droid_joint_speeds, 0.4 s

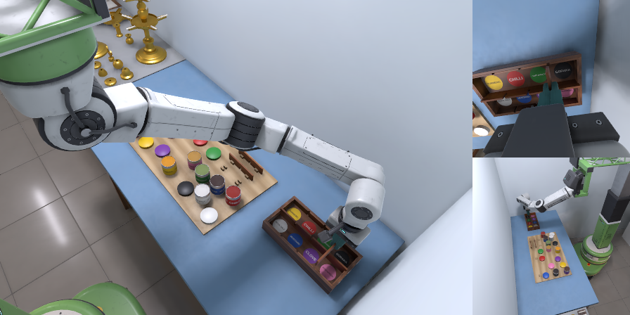R joints 4 58 81 60 -58 -82 -66, 754 -365 92, 0 1 -100, 2 -100 -1, 4. Torso joints 554. Base. Camera 279 -462 935, 42 47 -78, 77 -64 3

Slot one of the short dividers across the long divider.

[0.02, -0.02, 0.00, -0.03, 0.01, 0.03, 0.01, 1.00, 0.000, 0.000, 0.000, 0.000]
